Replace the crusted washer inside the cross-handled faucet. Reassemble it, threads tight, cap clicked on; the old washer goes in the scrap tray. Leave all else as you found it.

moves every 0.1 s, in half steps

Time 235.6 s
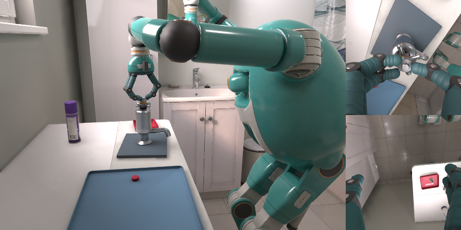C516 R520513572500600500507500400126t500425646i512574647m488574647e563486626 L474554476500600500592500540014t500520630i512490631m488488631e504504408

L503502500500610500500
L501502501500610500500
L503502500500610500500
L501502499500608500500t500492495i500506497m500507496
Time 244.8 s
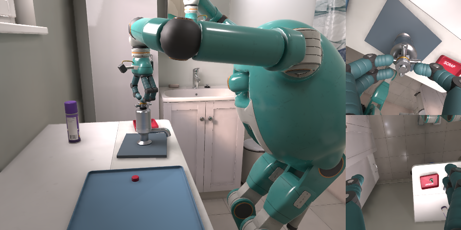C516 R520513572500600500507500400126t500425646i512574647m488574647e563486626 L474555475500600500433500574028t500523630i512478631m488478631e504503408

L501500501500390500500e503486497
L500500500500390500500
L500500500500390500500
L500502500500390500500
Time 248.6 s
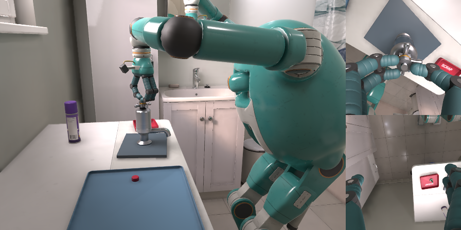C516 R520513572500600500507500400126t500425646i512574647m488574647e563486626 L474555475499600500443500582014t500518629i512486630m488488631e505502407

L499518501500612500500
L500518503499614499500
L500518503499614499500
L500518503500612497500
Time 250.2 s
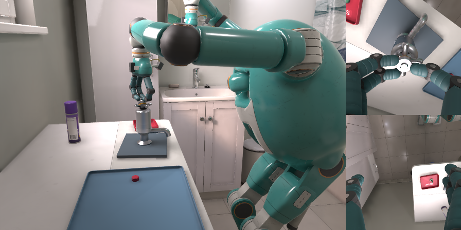C516 R520513572500600500507500400126t500425646i512574647m488574647e563486626 L474555476499600500555501416014t500518629i512486631m488488631e504506408

hold
L500500500500500500500
hold
hold
hold
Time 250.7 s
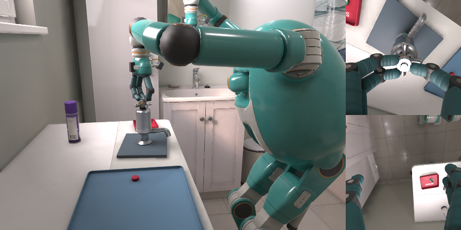C516 R520513572500600500507500400126t500425646i512574647m488574647e563486626 L474555476499600500554500416014t500518629i512486631m488488631e504506408

hold
Lt500484490i500515492m500514491
Lt500493496i500507497m500506497
Lt500501500i500499500m500499500
Lt500502500i500498500m500498500
Lt500503500i500496500m500496500
Lt500505500i500495500m500495500
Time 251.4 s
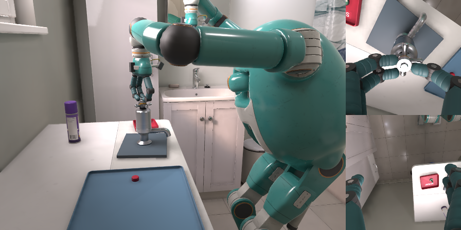C516 R520513572500600500507500400126t500425646i512574647m488574647e563486626 L474555476499600500554501416019t500520629i512484631m488486631e504506408

Lt500506500i500493500m500491500
Lt500502500
Lm500495499
hold
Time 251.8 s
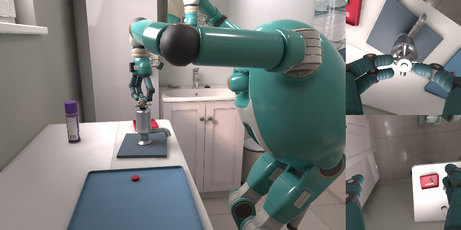C516 R520513572500600500507500400126t500425646i512574647m488574647e563486626 L474555476499600500554501416028t500524629i512478631m488479631e504506408

L499502499500496500500i500500499
L499502499500462500500
L500500500501420499500
L501500501501398499500
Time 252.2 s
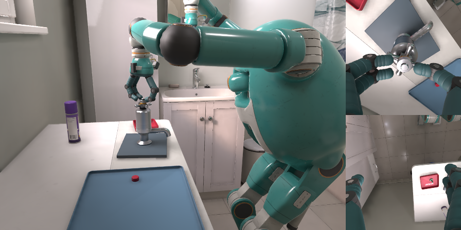C516 R520513572500600500507500400126t500425646i512574647m488574647e563486626 L474555476499600500583501444028t500523629i512478630m488478631e504506408

L501500501500394500500
L501500501500400500500
L501500501500412500500t500497500i500502500m500502500
L501502499501438499500t500495500i500505500m500505500
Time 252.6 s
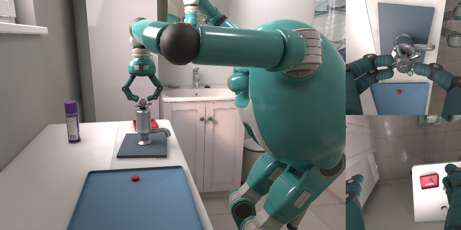C516 R520513572500600500507500400126t500425646i512574647m488574647e563486626 L474555476499600500599501510026t500522629i512479630m488479630e504506408

L501500499501462499500
L500500500500482500500t500496500i500505500m500505500
L499500501500494500500i500505500m500505500
Lt500501500i500505500m500505500
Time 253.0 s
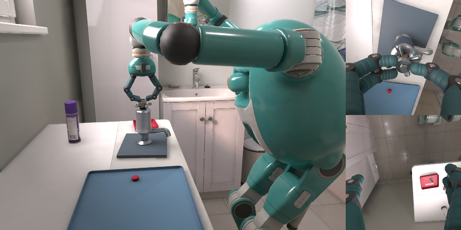C516 R520513572500600500507500400126t500425646i512574647m488574647e563486626 L474555476499600500597500522017t500518629i512484630m488484631e504506408

Lt500503500i500505500m500505500
Li500505500m500500499
Li500505500
Lt500497499i500501499m500502499
Lt500489495i500506496m500508497
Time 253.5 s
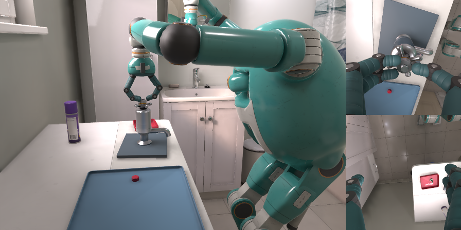C516 R520513572500600500507500400126t500425646i512574647m488574647e563486626 L474555476500600500597500522016t500520629i512489631m488486630e504506408

Lt500483491i500511493m500513494
L501508499t500482489i500515491m500516492
L501518499m500516491
L501520499500518500500t500481489i500516490m500517491
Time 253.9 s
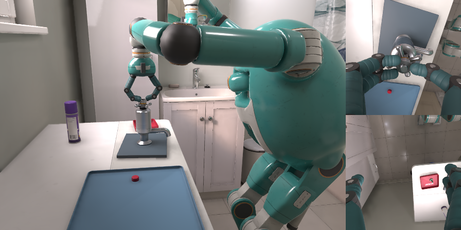C516 R520513572500600500507500400126t500425646i512574647m488574647e563486626 L474555476499600501598501522014t500518629i512488631m488486630e504506408

L501520499499540499500
L500520500499534499500
L500520500499516499500
hold
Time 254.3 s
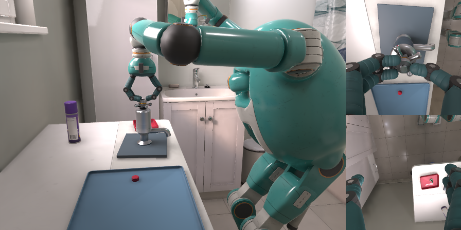C516 R520513572500600500507500400126t500425646i512574647m488574647e563486626 L474555476499600500600501502014t500518629i512488631m488485630e504506408

hold
L500510497
L501502499500500500500t500486492i500512493m500513494
L501500499t500495497i500504498m500505498
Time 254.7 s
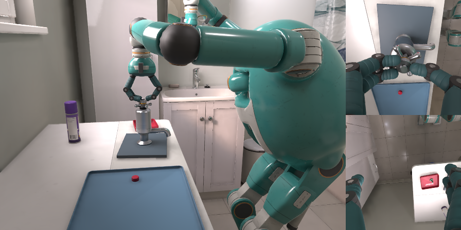C516 R520513572500600500507500400126t500425646i512574647m488574647e563486626 L474555476499600500600501502014t500518629i512488631m488486630e504506408

Lt500501500i500499500m500499500
Lt500503500i500498500m500498500
Lt500504500i500496500m500496500
Lt500505500i500495500m500495500
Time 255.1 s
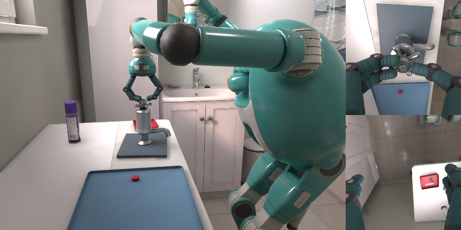C516 R520513572500600500507500400126t500425646i512574647m488574647e563486626 L474555476499600500600501502020t500521629i512486631m488483631e504506408

Lt500506500i500489500m500492500
Lt500504500m500494500
hold
Li500498500
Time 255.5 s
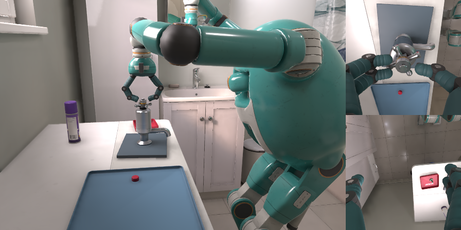C516 R520513572500600500507500400126t500425646i512574647m488574647e563486626 L474555476499600500600501502033t500526629i512476631m488476631e504506408

hold
hold
Lt500499501
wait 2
Lt500495500i500506500m500505500
hold
Lt500496500i500506500m500505500
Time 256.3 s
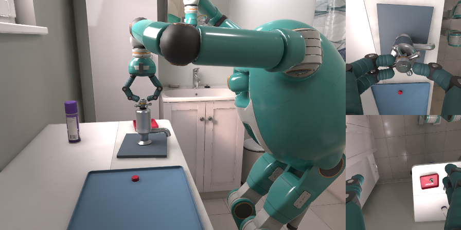C516 R520513572500600500507500400126t500425646i512574647m488574647e563486626 L474555476499600500600501502024t500521630i512481631m488480631e504506408

Lt500497500i500506500m500505500
Li500506500m500505500
Lt500497500i500506500m500505500
Lt500496500i500506500m500505500
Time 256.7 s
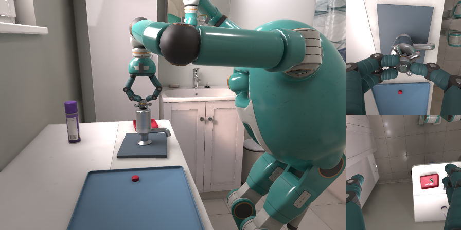C516 R520513572500600500507500400126t500425646i512574647m488574647e563486626 L474555476499600500600501502015t500518630i512487631m488485631e504506408

Lt500496500i500506500m500502500
Lt500497497i500503497m500503498
L500502500t500490493i500509494m500509495
Lt500485489i500514490m500514492
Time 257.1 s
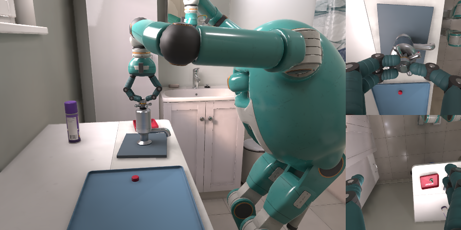C516 R520513572500600500507500400126t500425646i512574647m488574647e563486626 L474555476499600500600501502014t500518630i512488632m488485631e504506408

hold
Lt500483490i500515491m500515492
Li500516491
L500508500t500482489i500516490m500516491
L500522500
L500528500500518500500t500481487i500517489m500517490
L500528500499546499500t500481488m500517491
L500526500499550499500i500517490
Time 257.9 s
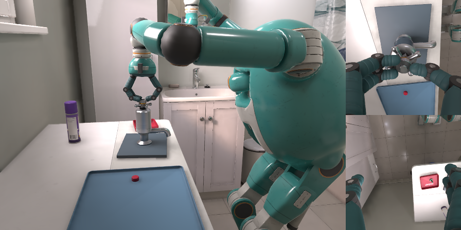C516 R521513572500600500507500400126t500425646i512574647m488574647e563486626 L474555476498600501600502492014t500518629i512488631m488485630e504507408

L500526500499528499500
hold
hold
L500526500499530499500
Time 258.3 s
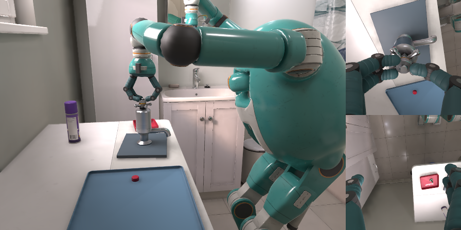C516 R521513572500600500507500400126t500425646i512574647m488574647e563486626 L474555476498600501597502475014t500518629i512488631m488485630e504507408

L500526500499552499500
L500526500499538499500
hold
hold
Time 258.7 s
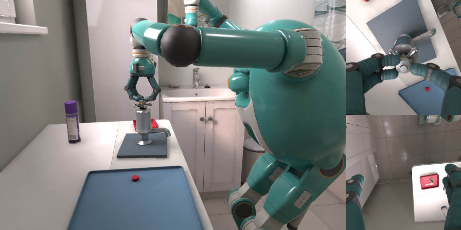C516 R521513572500600500507500400126t500425646i512574647m488574647e563486626 L474555476498600501588502452014t500518629i512488631m488485630e504507408

L500514500
L501502499t500485492i500513493m500513494
L500502500t500495497i500505498m500505498
L500502500t500501500i500499500m500499500
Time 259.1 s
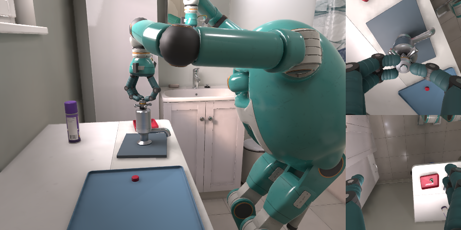C516 R520513572500600500507500400126t500425646i512574647m488574647e563486626 L474555476499600500588501452014t500518629i512488631m488486631e504507408

L500502500500502500500t500503500i500498500m500498500
Lt500504500i500496500m500496500
Lt500505500i500495500m500495500
Lt500506500i500490500m500492500
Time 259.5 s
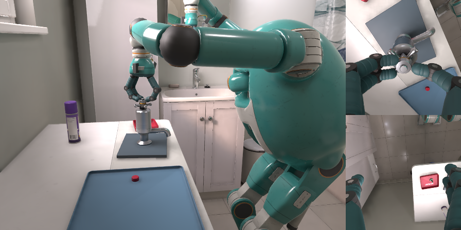C516 R520513572500600500507500400126t500425646i512574647m488574647e563486626 L474555476499600500587501451021t500522629i512485631m488482631e504507408

Lt500503500m500494500
hold
Li500497499
hold
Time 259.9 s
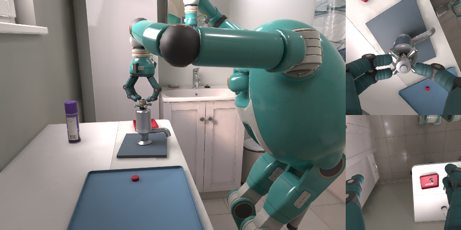C516 R520513572500600500507500400126t500425646i512574647m488574647e563486626 L474555476499600500587501451032t500525629i512476630m488476631e504507408

hold
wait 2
L500488500
L500476497500498500500
L500470492500492500500
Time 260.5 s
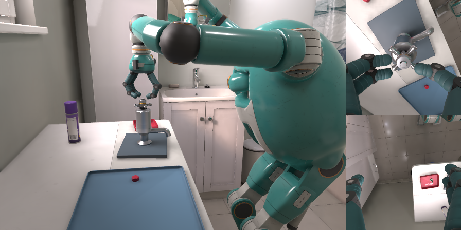C516 R520513572500600500507500400126t500425646i512574647m488574647e563486626 L474552475499600500588501452032t500525629i512476630m488476631e504505408

L501476483500488500500e506480486
L502486466500486500500
L501500450500484500500
L500514435500484500500
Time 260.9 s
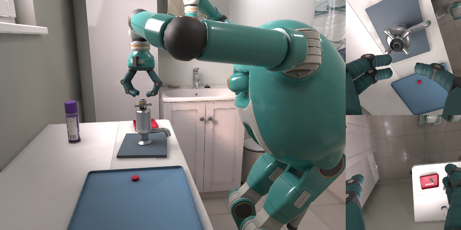C516 R520513572500600500507500400126t500425646i512574647m488574647e563486626 L474550467499600500593501463032t500525629i512476630m488476631e507503402

L501526424500484500500
L503538417501484499500
L501546412500484497500
L501552412499484499500
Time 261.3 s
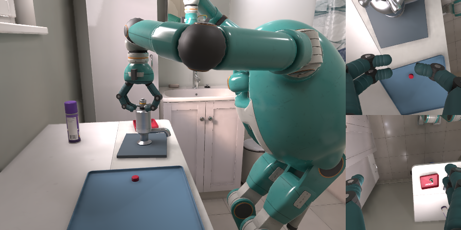C516 R520513572500600500507500400126t500425646i512574647m488574647e563486626 L474558448500600500597500475032t500525629i512476630m488476631e514507387

L501554415500484500500
L501556418500484500500
L501560418500484500500
L501562421500484500500e542512460
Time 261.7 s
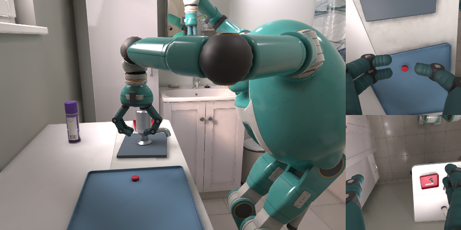C516 R520513572500600500507500400126t500425646i512574647m488574647e563486626 L475571430500600500599500487032t500525629i512476630m488476631e524512375

L501564426500484500500
L499562436500484500500
L501562448500484500500
L500550462500484500500
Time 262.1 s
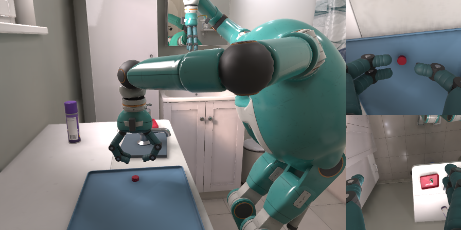C516 R520513572500600500507500400126t500425646i512574647m488574647e563485626 L475585416500600500600500499032t500525629i512476630m488476631e531515369

L500542476500484500500
L499530487499484501500
L500520494500486500500
L500510500500492500500
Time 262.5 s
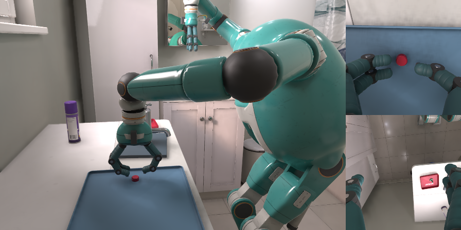C516 R520513572500600500507500400126t500425646i512574647m488574647e563485626 L475591414500600500600500510032t500525629i512476630m488476631e532518368

hold
L500500500
hold
hold
L497506500
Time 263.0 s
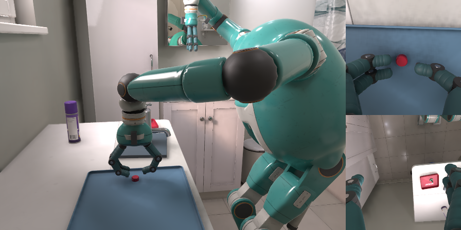C516 R520513572500600500507500400126t500425646i512574647m488574647e563485626 L475591414500600500599500510032t500525629i512476630m488476631e532518368

L497514500
L499518501
L500516500t500495500i500504500m500504500
L500512500t500494500i500505500m500505500
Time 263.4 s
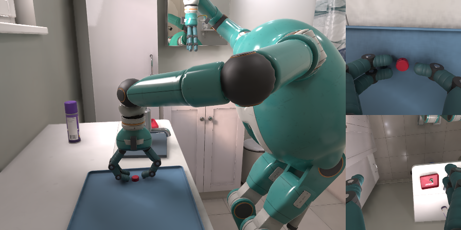C516 R520513572500600500507500400126t500425646i512574647m488574647e563485626 L475594414500600500600500510028t500522629i512477630m488478631e532520368

L500508500m500505500
Li500505500m500505500
Lt500498500i500505500m500505500
Li500505500m500505500
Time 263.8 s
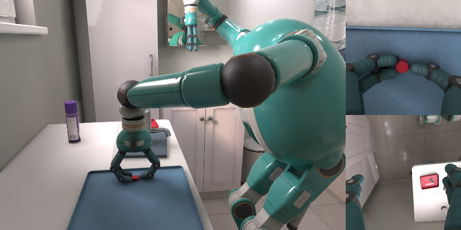C516 R520513572500600500507500400126t500425646i512574647m488574647e563485626 L475595414500600500599500510019t500519629i512483630m488483631e532521368

Lt500497500i500505500m500505500
Lt500497500i500505500m500505500
Lt500496500i500505500m500505500
Lt500501500i500502500m500500499
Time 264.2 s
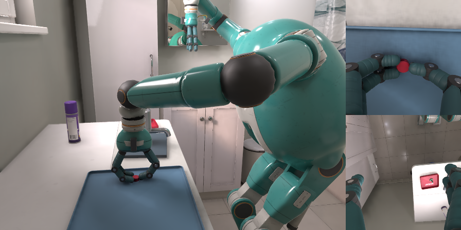C516 R520513572500600500507500400126t500425646i512574647m488574647e563485626 L475595414500600500599500510012t500516630i512488631m488488631e532520368

Lt500499499i500501499m500502499
L500500500t500496497i500502498m500503497
L500488503m500503498
L500474508i500503498m500504498
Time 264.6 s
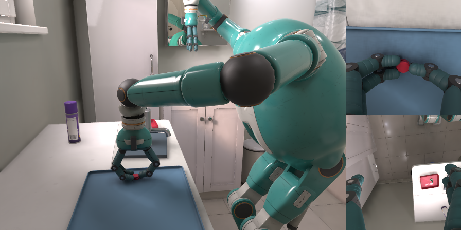C516 R520513572500600500507500400126t500425646i512574647m488574647e563485626 L475593414500600500599500510011t500516628i512487630m488488630e532520368

L499458523t500496499
L501448537
L500440554
L498434566
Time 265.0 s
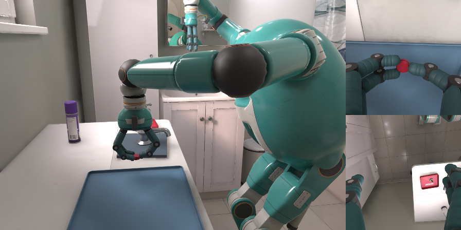C516 R520513572500600500507500400126t500425646i512574647m488574647e563485626 L474581424499600500599501510011t500516629i512487630m488488631e529517371

L499430576
L499430579
L500430584e454470550
L500434584
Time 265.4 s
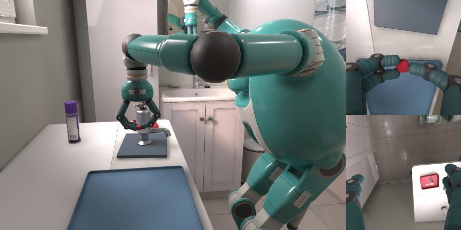C516 R520513572500600500507500400126t500425646i512574647m488574647e563485626 L474568439499600500599501510011t500516629i512487630m488488631e520511380

L500436586
L499438588
L499444588
L499452585
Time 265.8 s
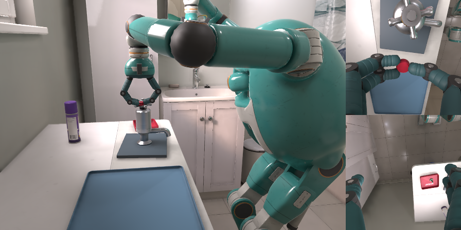C516 R520513572500600500507500400126t500425646i512574647m488574647e563486626 L474553461500600500599500510011t500516629i512487630m488488631e510506394

L499464576
L500476565
L499494547
L500508533
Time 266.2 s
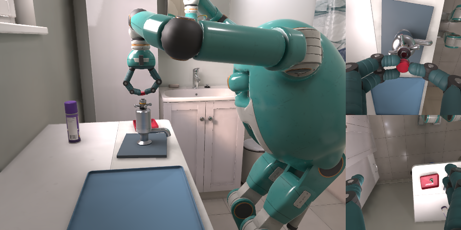C516 R520513572500600500507500400126t500425646i512574647m488574647e563486626 L474549473500600500599500510011t500516629i512487630m488488631e505503406

L499512517
L500512508
hold
hold
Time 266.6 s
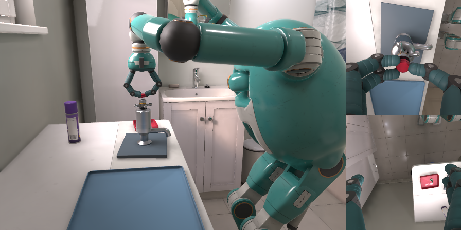C516 R520513572500600500507500400126t500425646i512574647m488574647e563486626 L474551476500600500599500510011t500516629i512487630m488488631e504504408

hold
L500502497
L500504497
L500506497
L500506500
